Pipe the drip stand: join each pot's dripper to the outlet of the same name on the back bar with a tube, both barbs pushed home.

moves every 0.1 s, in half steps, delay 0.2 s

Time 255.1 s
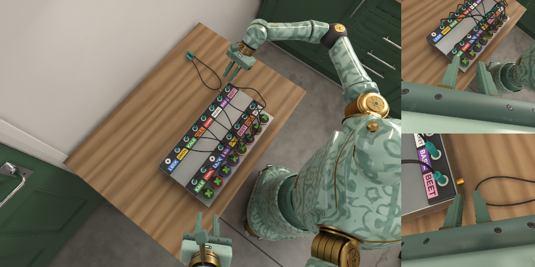C571 R540737393454576454429500571020e638695416 L514678252510570570599500486030e553677172

R501500499
hold
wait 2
R501502499500500500496
hold
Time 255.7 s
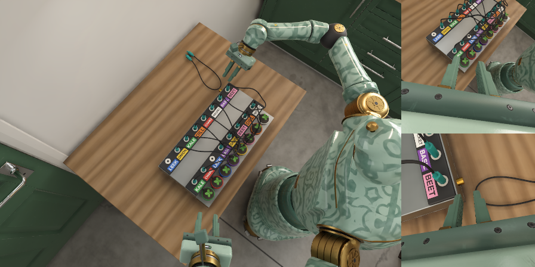C571 R540737393454576454429500571020e638695416 L514678252510570570599500486030e553677172

R500500500500500500496
R500498500
R501498499501500501497
hold
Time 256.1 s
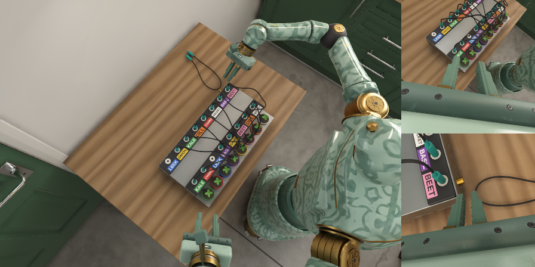C571 R540737393455576454429500571012e638695416 L514678252510570570599500486030e553677172

R501498501500500500497
hold
hold
hold
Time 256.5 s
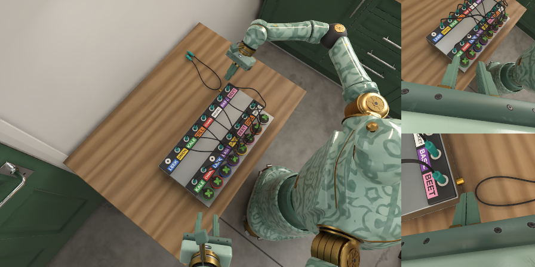C571 R540737393454576454429500571000e638695416 L514678252510570570599500486030e553677172

R501500499500500500520
hold
hold
hold
hold
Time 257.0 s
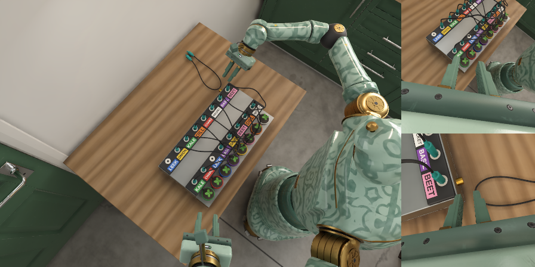C571 R540737393454576455429500571020e638695416 L514678252510570570599500486030e553677172

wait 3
R499486499500496500500
R496472499500492500500
R489448500500484500500
R483438500500480500500
R482448499500480500500
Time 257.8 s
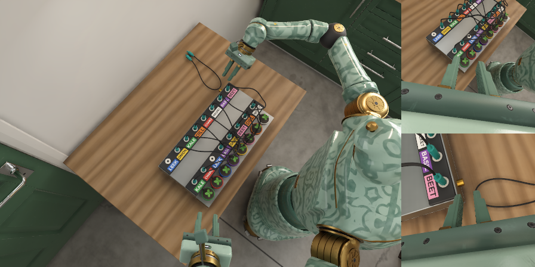C571 R539734393456577453427500568020e635693415 L514678252510570570599500486030e553677172

R486476498500484500500
R491510495
R493534493500496500500
R496538493
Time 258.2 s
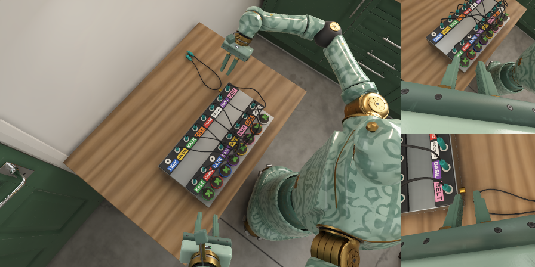C571 R536726393463577448419500558020e628691413 L514678252510570570599500486030e553677171

R498526496
R500512497
hold
hold
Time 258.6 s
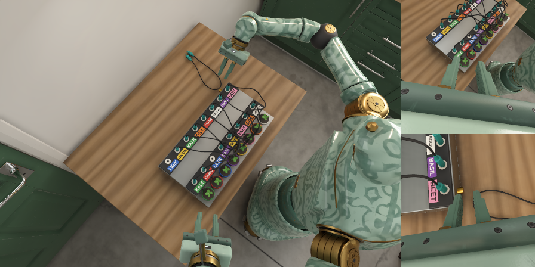C571 R535732392463577447418500557020e627693413 L514678252510570570599500486030e553677172

hold
R501500501500506500500
R502504504500514500500
R502506504500520500500
R502506504500522500500
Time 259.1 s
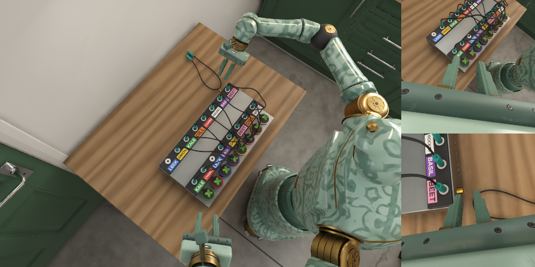C571 R534733392462577448420500560020e629694413 L514678252510570570599500486030e553677172

R500506506500522500500
R502506507500522500500
R500506506500518500500
R500508503
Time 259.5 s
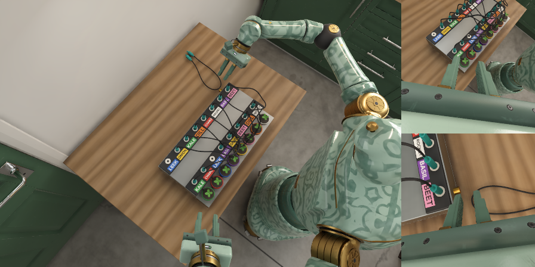C571 R534734393454577455430500571020e633694414 L514678252510570570599500486030e553677172

R500510500
R501512499
R501512499
R503512500
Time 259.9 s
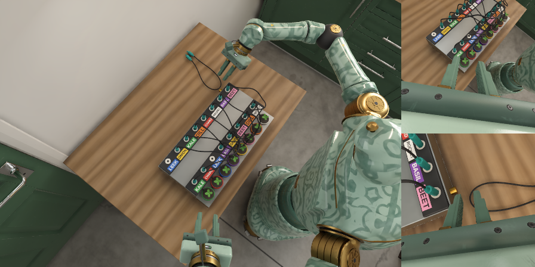C571 R534736394452577457434500575020e634695415 L514678252510570570599500486030e553677172

R501510501
R500510500
R500510500
R501510499
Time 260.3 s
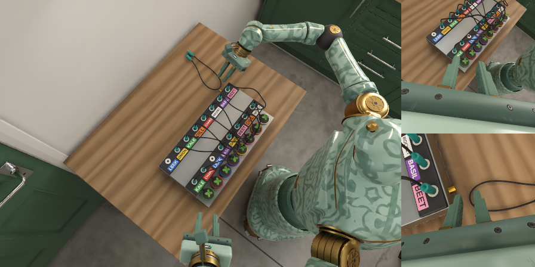C571 R535739394452577457434500575020e634696415 L514678252510570570599500486030e553677172

R503508500
R501506499
hold
R500500500
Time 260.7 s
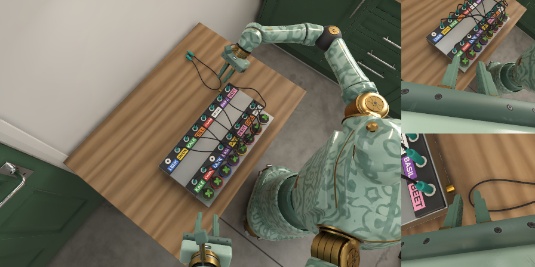C571 R535741394452577457434500575020e634697415 L514678252510570570599500486030e553677172

R501498501500500500496
hold
R500498500500500500496
hold
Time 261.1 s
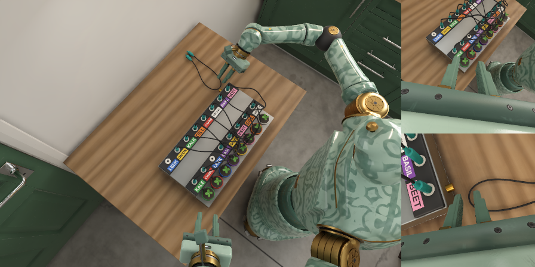C571 R535741394452577457434501575016e634697415 L514678252510570570599500486030e553677172

R501500499500500500497
hold
R503500500500500500497
R500498500
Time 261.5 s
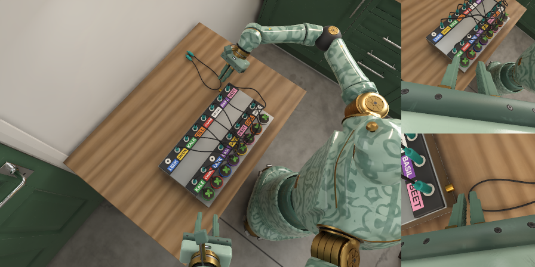C571 R534741394452577457434501575008e634697415 L514678252510570570599500486030e553677172

hold
hold
hold
R503498500500500500520
hold
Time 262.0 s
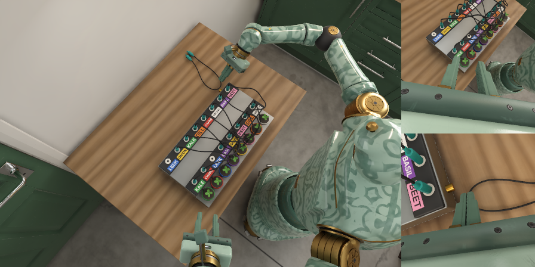C571 R534741394452577457434501575000e634697415 L514678252510570570599500486030e553677172

hold
R500500500
R500496500
R500488500
R501480499
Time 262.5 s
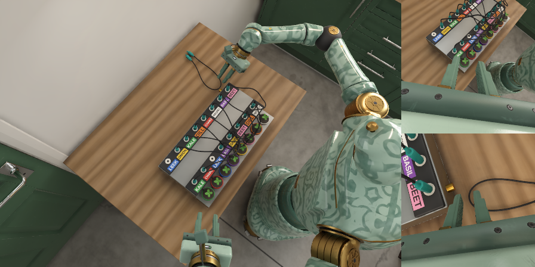C571 R534741394452577457434501575020e634697415 L514678252510570570599500486030e553677172

R501480499
R501484499
hold
R500496500
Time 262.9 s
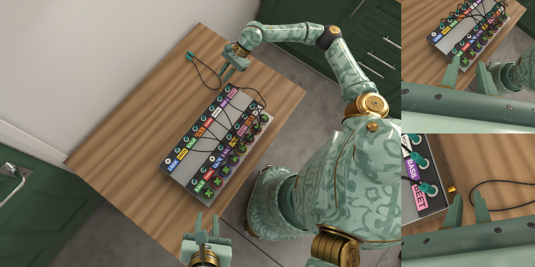C571 R535738394452577457434501575020e634696415 L514678252510570570599500486030e553677172

hold
hold
R503494500
R503488503501498501500
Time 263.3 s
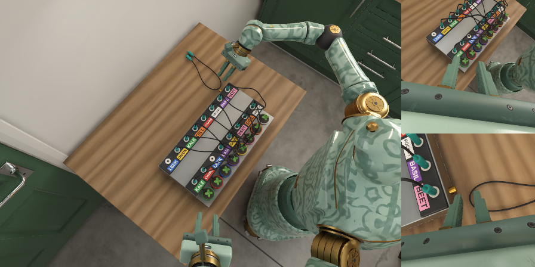C571 R534737394452577457434501575020e634696415 L514678252510570570599500486030e553677172

R503484503501496501500
R503482503500496500500
R501482501500496500500
R503486503500496500500
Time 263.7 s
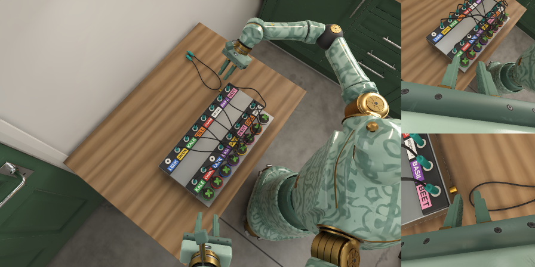C571 R535735394453577457433500574020e634695415 L514678252510570570599500486030e553677172

R501492501
hold
hold
hold
